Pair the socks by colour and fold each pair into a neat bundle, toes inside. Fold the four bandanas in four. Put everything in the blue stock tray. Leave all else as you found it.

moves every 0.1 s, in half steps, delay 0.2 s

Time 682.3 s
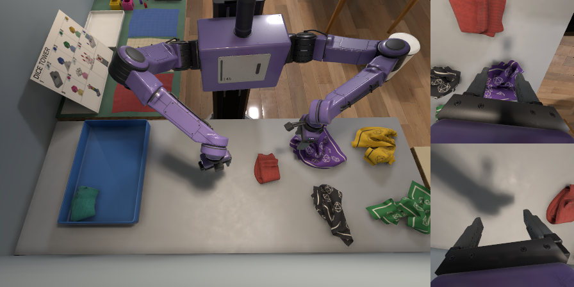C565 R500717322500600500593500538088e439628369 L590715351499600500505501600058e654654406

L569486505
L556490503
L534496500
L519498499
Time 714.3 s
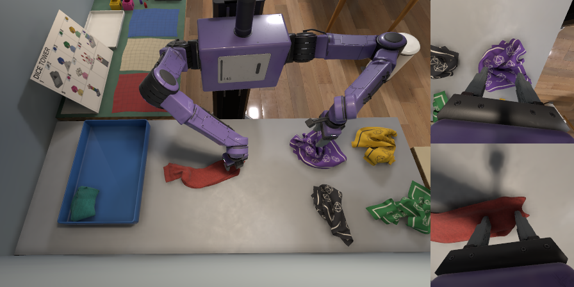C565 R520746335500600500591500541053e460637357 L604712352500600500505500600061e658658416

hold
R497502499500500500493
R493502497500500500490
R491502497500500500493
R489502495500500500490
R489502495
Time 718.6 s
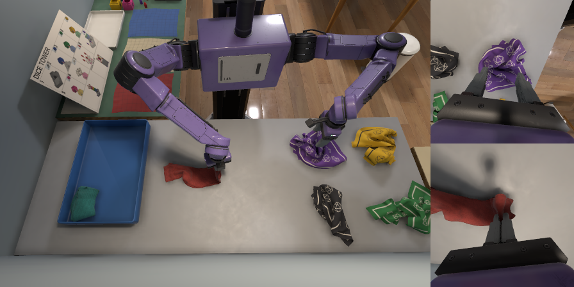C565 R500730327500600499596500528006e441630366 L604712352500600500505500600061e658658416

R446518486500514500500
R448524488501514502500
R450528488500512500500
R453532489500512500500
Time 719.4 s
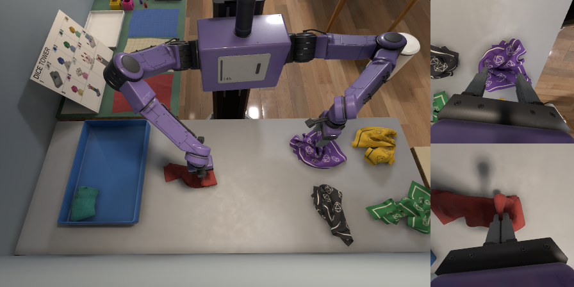C565 R484738323500600500599500516006e433634367 L604712352500600500505500600061e658658416

hold
hold
hold
hold
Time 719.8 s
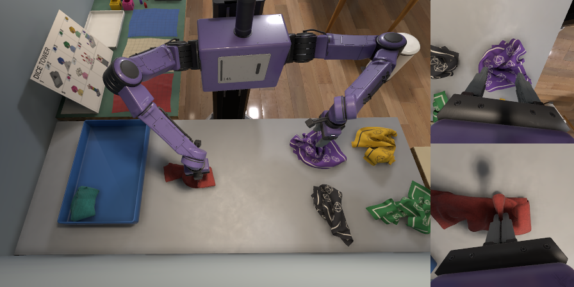C565 R482742322500600500599500515006e432636367 L604712352500600500505500600061e658658416

R500500500
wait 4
R497500499500502500503
R494500499500502500513
R492500498
R490500500500500500510
R490500500
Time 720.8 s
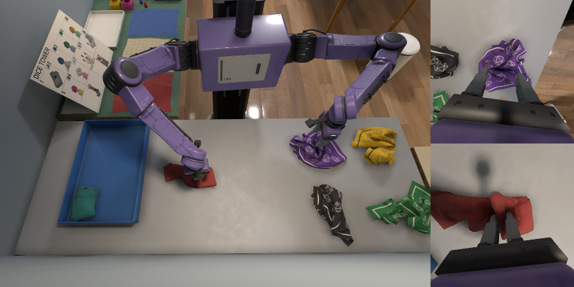C565 R481742322500600500599500514019e432636367 L604712352500600500505500600061e658658416

R490500500
hold
hold
hold
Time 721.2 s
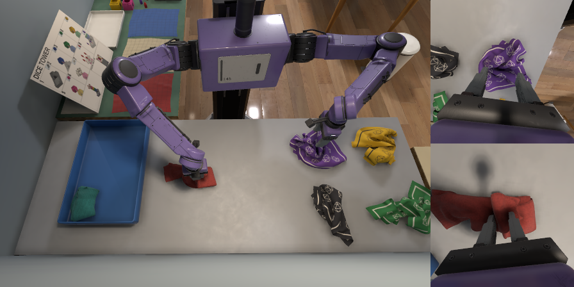C565 R480742322500600500599500514029e431636368 L604712352500600500505500600061e658658416

hold
R490498500
R479496498
R467488498
R463476499500500500507
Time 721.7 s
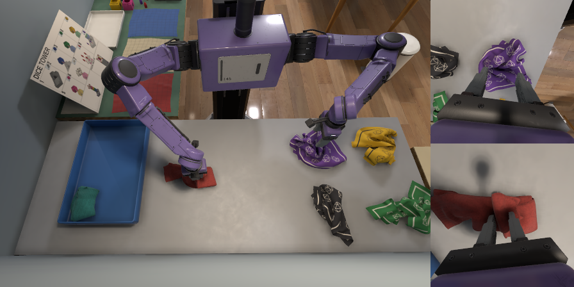C565 R478742322500600500599500514029e430636368 L604712352500600500505500600061e658658416

R461458500500502500500e465490534
R462444502500502500505e462486541
R462446505e462488541
R459460507500502500504e465492537
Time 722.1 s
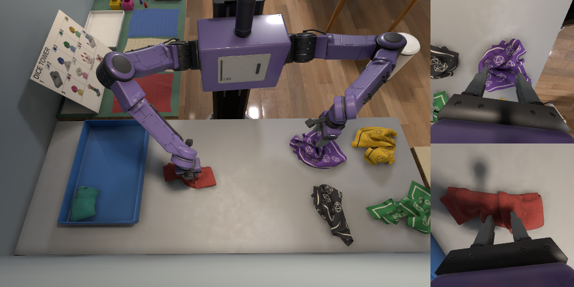C565 R472736322500600500599500513041e424635373 L604712352500600500505500600061e658658416

R451478510e465500534
R444492510501502502503e462506533
R439498511
R438500512
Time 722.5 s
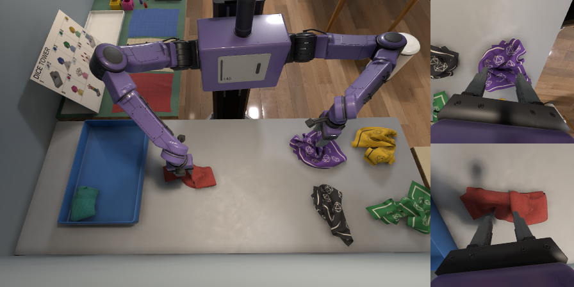C565 R465731323501600500599499513048e418634379 L604712352500600500505500600061e658658416

R445500512
R455500509
R472500505
R485500503
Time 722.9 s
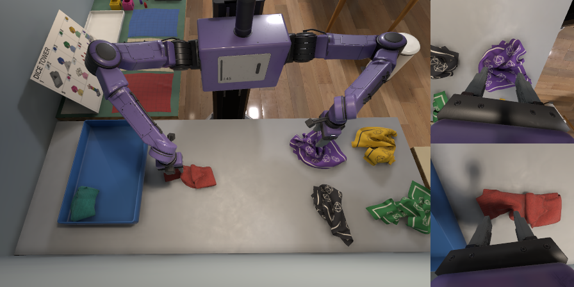C565 R456731325500600500599500512048e412636385 L604712352500600500505500600061e658658416

hold
hold
hold
R496506501500496500500
R491516504500494500497
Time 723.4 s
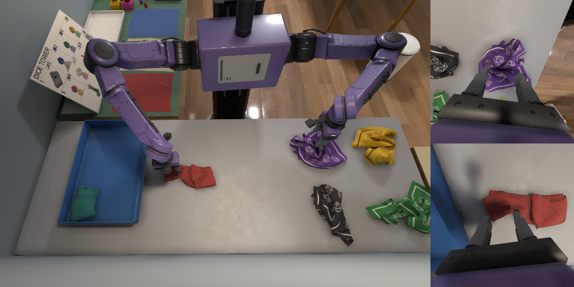C565 R454731325500600500599500512048e412636386 L604712352500600500505500600061e658658416

R485528506500490500500
R481536508500488500500e485526503
R483544507500488500500e486528497
R487548506500490500500e490528492
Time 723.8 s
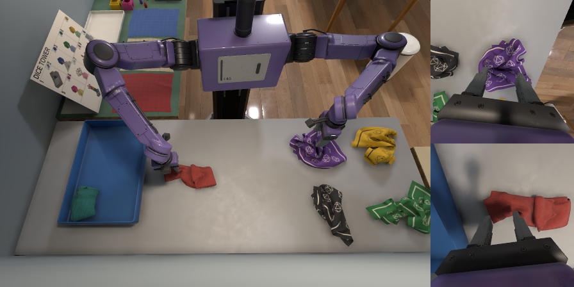C565 R452734326500600500599500517045e410638386 L604712352500600500505500600061e658658416

R492548503
R497546502
R500538500
R500526500
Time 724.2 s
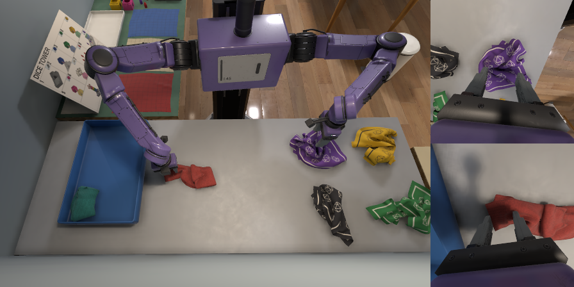C565 R450742327500600500598500521045e409642384 L604712352500600500505500600061e658658416

R500518500
R500512500
hold
hold
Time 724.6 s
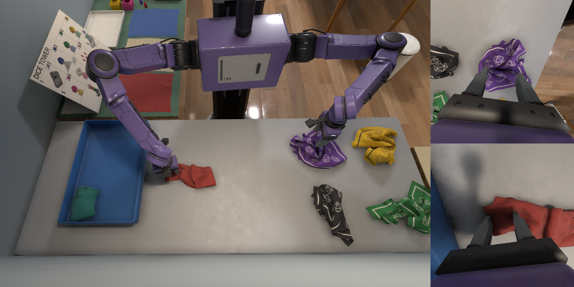C565 R450746327500600500598500521045e410643383 L604712352500600500505500600061e658658416

hold
R501504502500500500492
R504504502500500500490
R507504503500500500494
R508504502500500500490
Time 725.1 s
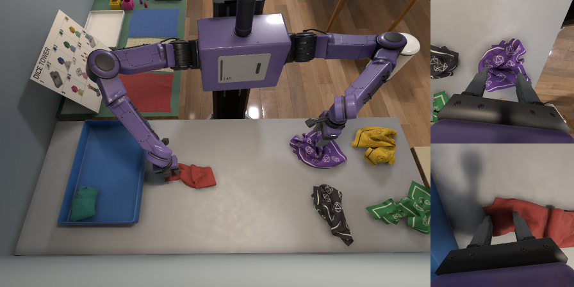C565 R450746327500600500598500521035e410643383 L604712352500600500505500600061e658658416

R508504502
R508504502500500500493
R509506503
R509506503502500499493
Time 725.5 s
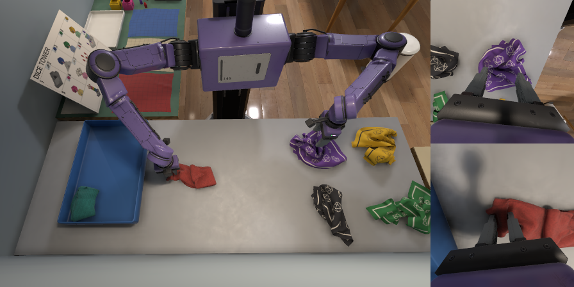C565 R452746327500600499598500521019e411643382 L604712352500600500505500600061e658658416

R509506503
R508506504502500499495
R508506504
R508506504
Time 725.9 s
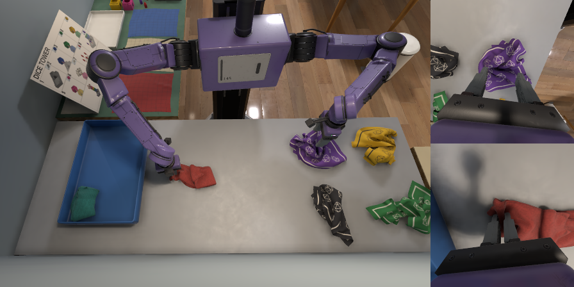C565 R453746327500600500598500521008e411642381 L604712352500600500505500600061e658658416

R509506503
R509506503
hold
hold
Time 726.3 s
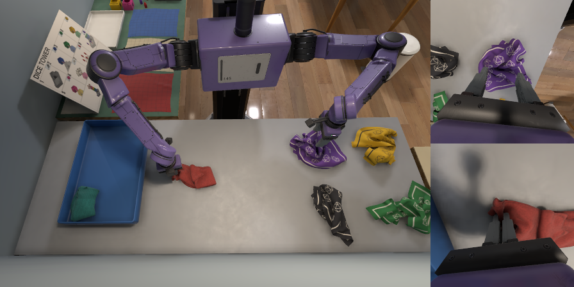C565 R454746327500600500598500522008e412642381 L604712352500600500505500600061e658658416

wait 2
R501504502
R501502502
R504494502500502500500
R506482501e497496507
R510466500e498490511
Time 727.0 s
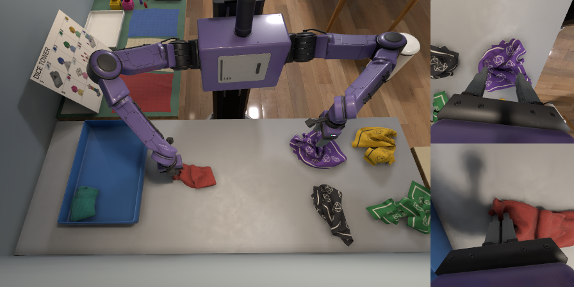C565 R455746327500600500598500521008e412642381 L604712352500600500505500600061e658658416

R513452498500502500500e499486513
R513448498
R513452498500502500500
R509468499
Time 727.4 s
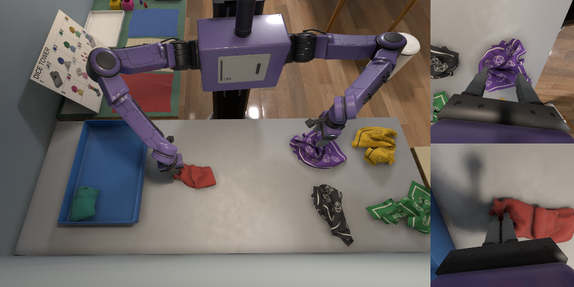C565 R456741327500600500598500520008e412640383 L604712352500600500505500600061e658658416

R504482499
hold
hold
hold
